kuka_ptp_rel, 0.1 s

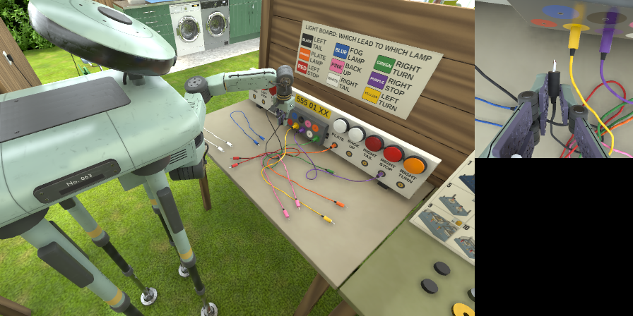R joints -59 103 80 99 -94 -92 -48, 769 87 933, 19 6 -98, 12 -99 -4, 13. Torso joints 612. Base. Camera 44 -544 1559, 43 60 -68, 81 -59 -1

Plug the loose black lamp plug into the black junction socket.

PTP_REL {A1 1.27, A2 0.03, A3 -0.33, A4 -0.81, A5 -0.22, A6 0.13, A7 1.29}
GRIP(0.0)
